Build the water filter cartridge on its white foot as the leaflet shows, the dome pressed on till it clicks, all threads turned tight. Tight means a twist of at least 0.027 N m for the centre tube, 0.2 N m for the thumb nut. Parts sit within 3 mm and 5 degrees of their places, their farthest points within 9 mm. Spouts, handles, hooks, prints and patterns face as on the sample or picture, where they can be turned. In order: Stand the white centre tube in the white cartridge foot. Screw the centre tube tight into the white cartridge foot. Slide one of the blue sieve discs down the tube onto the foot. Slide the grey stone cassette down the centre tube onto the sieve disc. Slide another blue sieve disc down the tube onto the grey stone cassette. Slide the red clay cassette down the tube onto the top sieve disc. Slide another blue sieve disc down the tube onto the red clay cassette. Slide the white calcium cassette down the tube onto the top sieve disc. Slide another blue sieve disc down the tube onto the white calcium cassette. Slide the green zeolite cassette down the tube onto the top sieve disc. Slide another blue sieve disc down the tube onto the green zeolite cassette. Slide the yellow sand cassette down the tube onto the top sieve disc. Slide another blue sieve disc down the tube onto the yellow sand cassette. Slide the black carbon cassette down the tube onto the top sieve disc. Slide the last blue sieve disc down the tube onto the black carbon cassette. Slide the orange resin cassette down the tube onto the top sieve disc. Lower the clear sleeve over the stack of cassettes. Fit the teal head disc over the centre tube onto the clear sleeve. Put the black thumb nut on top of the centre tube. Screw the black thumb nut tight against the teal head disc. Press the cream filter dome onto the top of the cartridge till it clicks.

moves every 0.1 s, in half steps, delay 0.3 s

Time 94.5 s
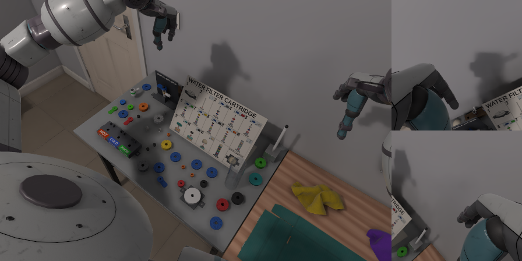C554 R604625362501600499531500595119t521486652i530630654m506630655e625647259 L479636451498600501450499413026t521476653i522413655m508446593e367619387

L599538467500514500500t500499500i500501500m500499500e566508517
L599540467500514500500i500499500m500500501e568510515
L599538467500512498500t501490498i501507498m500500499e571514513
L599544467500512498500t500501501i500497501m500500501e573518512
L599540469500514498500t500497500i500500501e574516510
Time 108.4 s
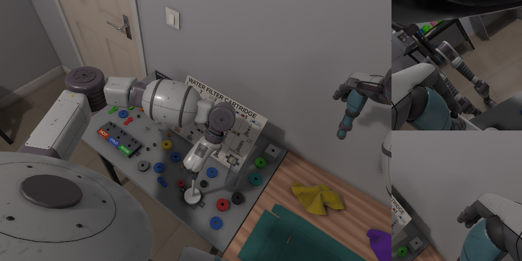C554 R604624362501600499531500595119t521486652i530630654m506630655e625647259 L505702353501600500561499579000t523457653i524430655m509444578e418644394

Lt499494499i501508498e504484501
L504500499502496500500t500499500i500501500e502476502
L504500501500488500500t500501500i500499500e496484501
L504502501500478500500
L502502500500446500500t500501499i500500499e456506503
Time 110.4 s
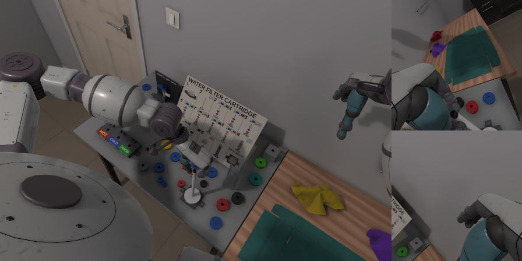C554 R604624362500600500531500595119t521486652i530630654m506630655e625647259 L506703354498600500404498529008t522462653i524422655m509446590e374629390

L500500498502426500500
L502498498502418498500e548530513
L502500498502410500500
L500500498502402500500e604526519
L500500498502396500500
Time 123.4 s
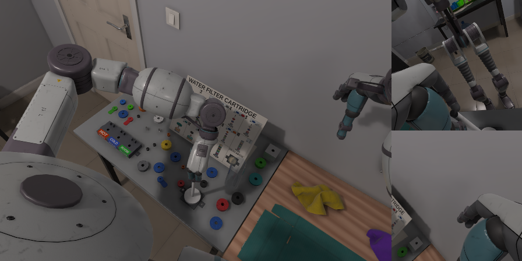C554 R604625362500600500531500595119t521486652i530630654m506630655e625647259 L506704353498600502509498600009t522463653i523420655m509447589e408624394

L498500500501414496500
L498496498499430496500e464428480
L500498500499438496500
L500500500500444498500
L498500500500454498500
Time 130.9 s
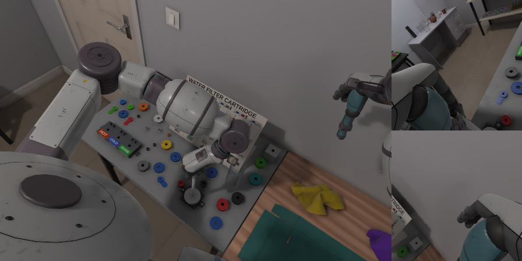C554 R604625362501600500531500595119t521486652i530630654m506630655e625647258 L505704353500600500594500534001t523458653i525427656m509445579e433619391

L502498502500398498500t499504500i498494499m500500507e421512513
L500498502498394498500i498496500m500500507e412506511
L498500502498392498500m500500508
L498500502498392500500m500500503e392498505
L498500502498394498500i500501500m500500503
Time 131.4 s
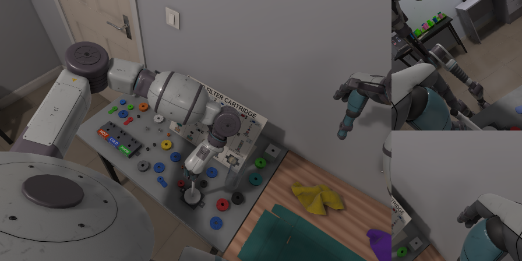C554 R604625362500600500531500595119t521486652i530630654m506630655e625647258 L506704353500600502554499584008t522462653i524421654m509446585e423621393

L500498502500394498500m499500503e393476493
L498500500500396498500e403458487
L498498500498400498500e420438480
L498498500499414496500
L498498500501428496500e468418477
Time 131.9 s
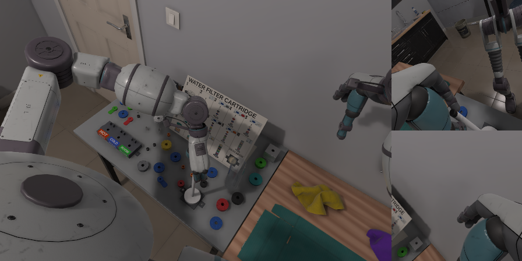C554 R604625362500600500531500595119t521486652i530630654m506630655e625647258 L506704353498600502461497592009t522462653i523421655m509446591e398619394

L500500500500436498500
L500500500500446498500e523386468
L500498500500462498500
L498498498500474498500
L498502500500480500500
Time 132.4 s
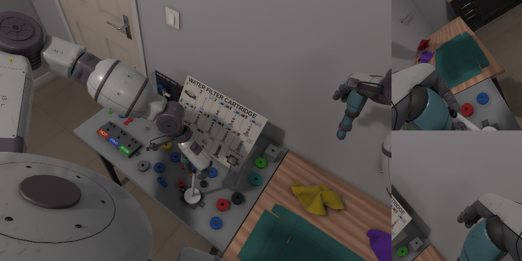C554 R604625362500600499531500595119t521486652i530630654m506630655e625647258 L506704353498600500411498545009t522462653i523421655m508446592e387598388

L500500502502480500500e565406457
L498500500500480500500
L497498497500480502500e516470483
L498498498500480500500e470526514
L500500502500478500500
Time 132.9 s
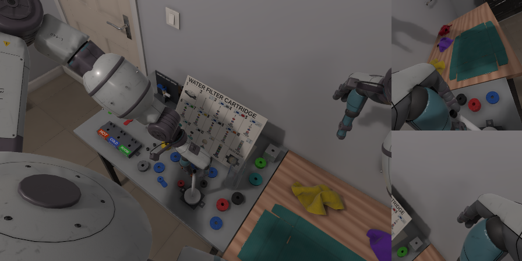C554 R604625362501600499531500595119t521486652i530630654m506630655e625647258 L506705353499600500403499523009t522462653i523421655m508446592e399575379

L497500503500478500500
L498500502502468500500
L500502500502446500500e444610541
L502500500502426498500
L500498500502410498500e508582530
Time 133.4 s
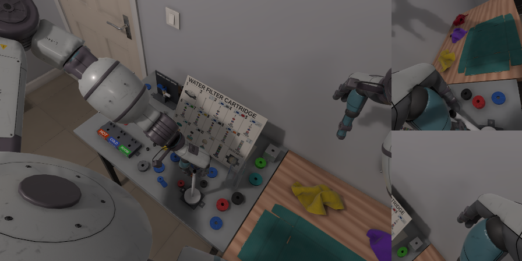C554 R604624362501600500531500595119t521486652i530630654m506630655e625647258 L505704353498600500400498503009t522462653i523421655m508446592e394579381

L500496500502400498500e556548523
L500500498502396500500
L503504497502394502500e624530515
L502502498503394503500e636520507
L500502498503398503500e634508497
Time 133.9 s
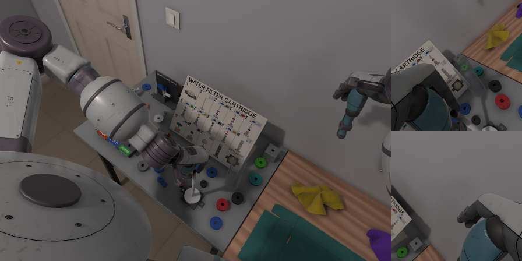C554 R604624362501600500531500595119t521486652i530630654m506630655e625647259 L505704354500600499426499433009t522462653i523421655m508446592e391601390

L499500496503430503500e598494491
L499500496503470505500
hold
hold
hold
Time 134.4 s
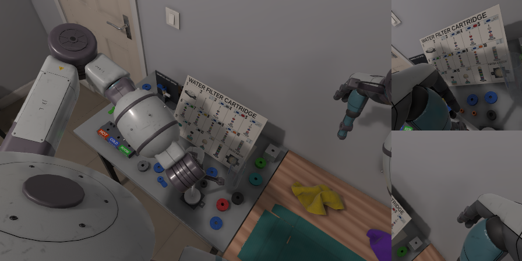C554 R605625362500600499531500595119t521486652i530630654m506630655e625647259 L505704353501600499495499400009t522462653i523421655m508446592e419606391

hold
L502502500500508500500t500499500i500501500
L500500500500520500500t499497500i500504500
L500500502500552500500e447484501
L500500502498584500500t500497500i501504500e404474499
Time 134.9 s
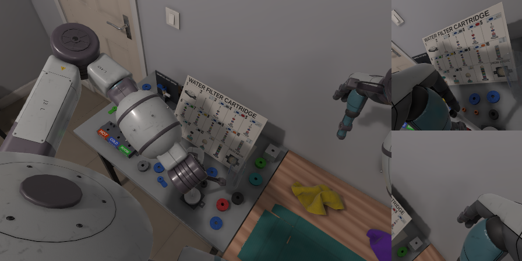C554 R604625362501600500531500595119t521486652i530630654m506630655e625647259 L505704353500600500496500400009t522462653i523421655m508446592e421606391

L498500502498600500500t500497500i500504500
L496498501498602498500i500504500e375482491
L498500500497604497500t500497500i500504500
L502498500497602497500t500497500i500499500e415462477
L502500500497594497500t500501501i500501500
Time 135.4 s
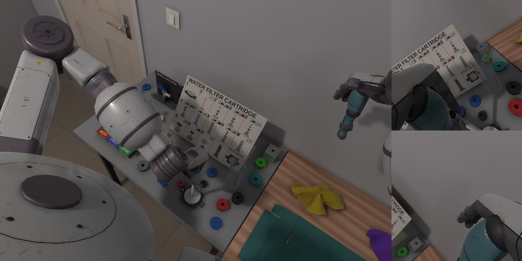C554 R604624362500600500531500595119t521486652i530630654m506630655e625647258 L505704353498600500438499422002t521458653i524427655m508446592e405602391

Re500498500 L500500500496586499500t500495498i501508497m500500499e501412467
L502500500496566499500t501487496i503516495m501500496
L503496503498532498500t502482493i504521492
L502496502498508498500t502483494m500500496
Lt502481494m500500496
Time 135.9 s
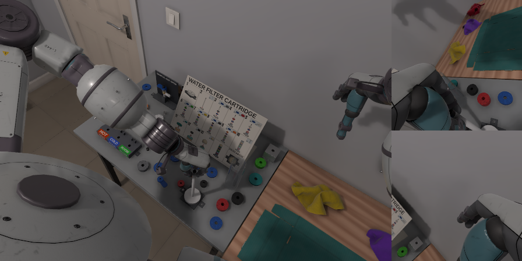C554 R604625362501600499531500595119t521486652i530630654m506630655e625647258 L505705353498600501400498495000t522456653i524427655m508446592e390589385

Lm500500496
Lt502482494i502518493m500500496
Lt501486495i501515495
Lt501495498i501506498m500500501
L500496500500498500500t501500500i501500500
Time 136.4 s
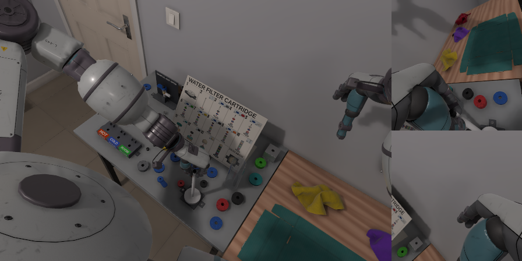C554 R604624362501600500531500595119t521486652i530630654m506630655e625647258 L505705354499600500400499503000t522456653i525429655m509446585e392582383

L500498500500496500500t501500500i501499500m500500502
L500498500500494500500t500500499i500499500m500500501e496502501
L500498500500490500500t500500499i500499500e491512504
L500500500500482500500t500502500i500498500
L498500498500456502500t500504500i500496499
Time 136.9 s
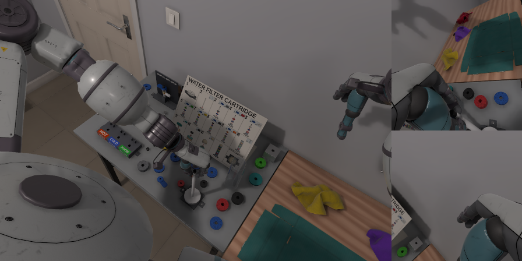C554 R604624362500600500531500595119t521486652i530630654m506630655e625647258 L506705354499600500400499501001t522458653i525428655m509446586e392583383

L497502497500430500500e483582529
L498500500502412498500t500502500m500500502
L502498500502400498500i499498501m500500504e562552524
L502502498502394500500m500500505
L502502498503392503500i499499501m500500504e626524513
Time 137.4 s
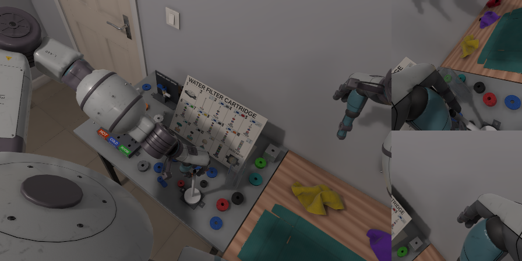C554 R604624362501600500531500595119t521486652i530630654m506630655e625647259 L505704354499600499407498463007t522462652i525424654m509446586e387595387

L503502497503390503500i499499500m500500503e638520508
L501500496503390503500e635524499
L499502496503392503500e622536496
L500500498503392505500m500500501e604538494
L501502496501410504500e582518489
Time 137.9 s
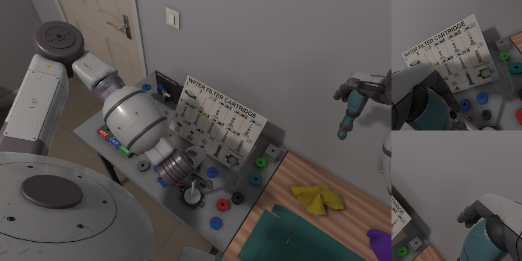C554 R604625362501600499531501595119t521486652i530630654m506630655e625647258 L505704353501600498488498401008t522462653i524422655m509446592e417607392

L500500498501452504500
hold
hold
hold
hold
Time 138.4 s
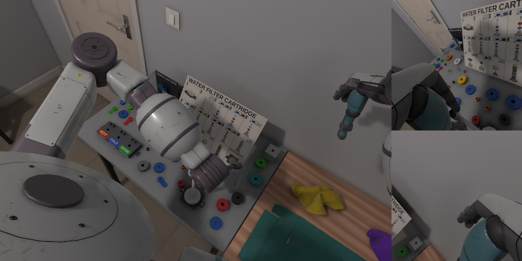C554 R604625362500600499531500595119t521486652i530630654m506630655e625647259 L505704353500600499547499412008t522462653i523421655m509446593e432612390

hold
hold
hold
hold
L500500502500508500500t500501501i500502500
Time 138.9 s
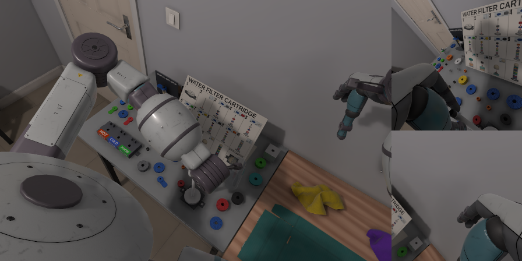C554 R604625362500600500531500595119t521486652i530630654m506630655e625647258 L505704353500600499547500411008t522462653i523421655m509446593e432612390

L500500502500520500500t499497501i500505500
L500500502500556498500e463472502
L500500500500590498500t500494500i501505500
L498498500498606500500t500494500i501505500e403458505
L496498501498610500500t500494500i501505500e383466503
L498498502498612498500t500499499i500502499e369472498
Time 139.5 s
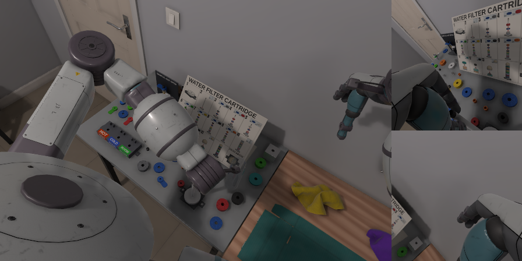C554 R604625362500600500531500595119t521486652i530630654m506630655e625647258 L505704353500600500529500404005t521461654i524425655m509446593e429609390

L498500500498612498500t500491497i501508497m500500498e360482496
L500500502497610497500t501485494i502515494m500501496e372480486
L500500502497606497500t502480493i504520492e396470481
L500498502497596497500m500500496e438454476
L500498500497584497500m500500496e484428470
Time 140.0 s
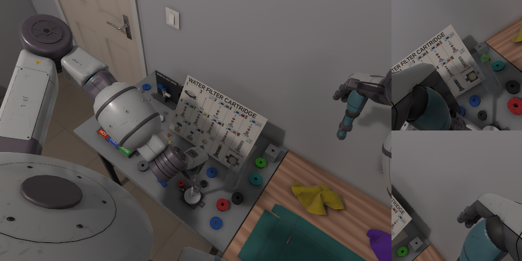C554 R604624362500600500531500595119t521486652i530630654m506630655e625647258 L505704353498600500436499424000t522457653i524428655m509446593e401600390

L502498500497572497500m500500496
L502496502497544497500m500500496
L502496502498516500500
Lm500500496
hold
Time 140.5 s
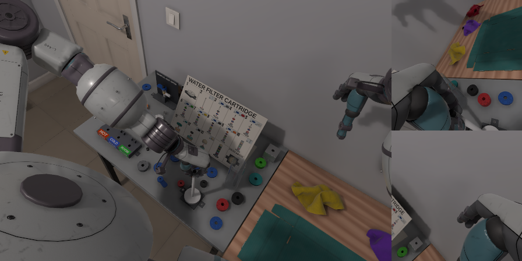C554 R604624362500600500531500595119t521486652i530630654m506630655e625647258 L505705354499600501400499501000t521455653i526429655m509447586e392582382

L500498500498500500500m500500497
Lt503482494m500499498
Lt502491497i501510497m500499499
L500498500500498500500t500499500i500499500m500500501
L500498500500496500500t500501500
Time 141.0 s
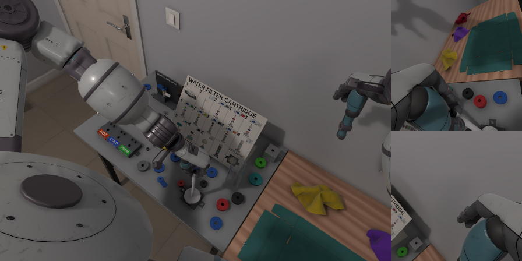C554 R604624362501600500531500595119t521486652i530630654m506630655e625647259 L505705354499600500400499504000t521455653i526429655m509446581e393581382

L500498500500494500500i500499500
L500498500500492500500t500500499
L500500500500486500500t500501500i500499500
L498502500500468500500t500504500i499496500
L498502500500440500500t500504500i499495500e476584527
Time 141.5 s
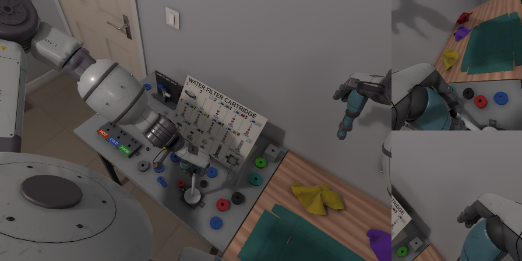C554 R604624362500600500531500595119t521486652i530630654m506630655e625647258 L505705354499600500400499501001t521458653i526427655m509446581e392582382

L498500500502418500500i500497500m500500501
L500498500502404500500i499498500m500500506e541560527
L502498498502396500500t501501500m500500508e586538521
L503500497504392501500i498499500m500500508e619528516
L503500497504392501500m500499506e633524509
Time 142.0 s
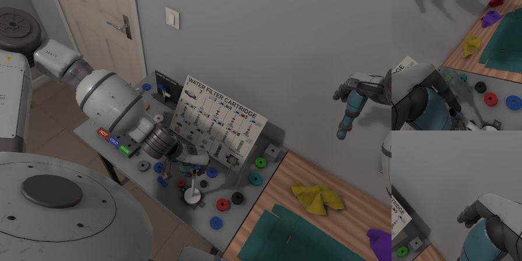C554 R604625362501600499531500595119t521486652i530630654m506630655e625648259 L505705354498600499408498461007t521461653i525423655m509446581e388597388

L500502498503392503500m500500503e635526503
L500500498503390503500m500499502e625530499
L501502496502390502500e612540494
L501500496501398504500e592522490
L500500498501436504500
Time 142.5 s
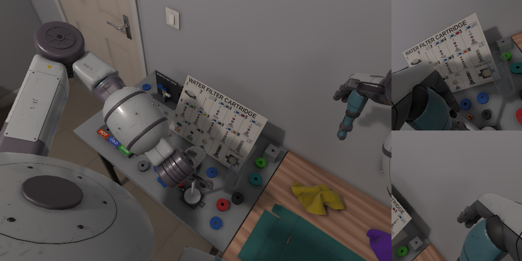C554 R604625362501600499531500595119t521486652i530630654m506630655e625647259 L505704354501600498480498402008t521462653i524422655m509446592e414606392

L500500498503476505500
hold
hold
hold
hold
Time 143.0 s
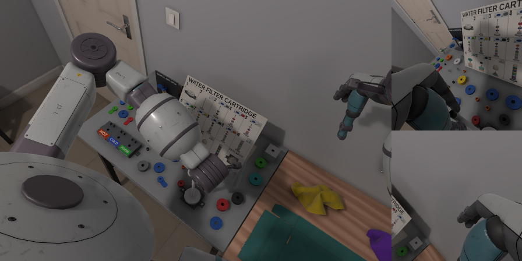C554 R604625362500600499531500595119t521486652i530630654m506630655e625647258 L505704353501600500547499412008t521462653i524422655m509445592e431612390

L502500500500508500500t500498500i500503500
L500500500500522500500t500496500i500505500
L498500500498556500500e463470502
L500500502498588500500t500496500i501505500
L498498502498606498500t500497500i501505500e403458503
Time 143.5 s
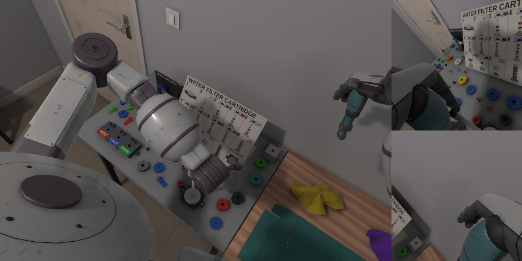C554 R604625362500600500531500595119t521486652i530630654m506630655e625647258 L505704353500600500545500411008t521462653i523422655m509445592e432612390

L498498502498612498500t500497500i501505500
L498498502498612498500t500497499i501504498e369474498
L500500500498612498500t501490497i502511496m500500497e366478493
L500498500498610498500t501483494i503518493m500501496e374474487
L500498500497606497500t501483494i503519493e400470480
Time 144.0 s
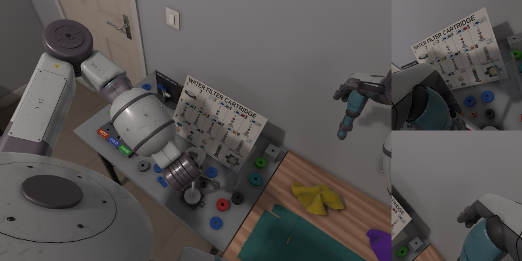C554 R604624362500600500531500595119t521486652i530630654m506630655e625647258 L505704353499600499471499404001t522458653i524428656m509445593e414603391

L500498500497596497500t501482494i503520493m500500496e438452476
L500498500497584497500m500500496
L500498500497572497500m500500496e525400462
L502498502497546497500t502483494i503520492m500500496e531418470
hold
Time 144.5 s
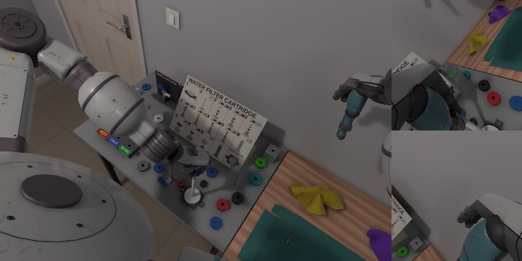C554 R604625362500600500531500595119t521486652i530630654m506630655e625647258 L505705353498600501405498469000t522455652i525429655m509446588e389594387

Lm500500496
Lt503485495i502516494m500500496
Lt502491497i501510496
Lt502490497i501511496m500499498
Lt501495498i501506498m500499500
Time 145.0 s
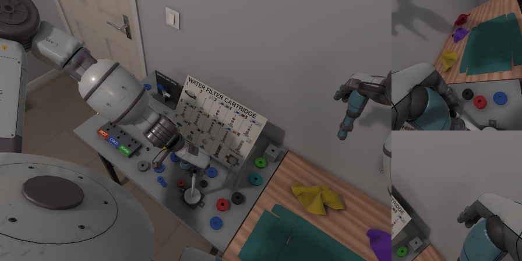C554 R604625362500600500531500595119t521486652i530630654m506630655e625647258 L505705353499600500400499504000t521456653i525430655m509446582e393581382

L500498500500496500500t500499500i501500500m500500501
Lt499500500
L498498500500496500500t499500500i500499500
L500498500500492502500t500501500
L500500500500486502500i499499500
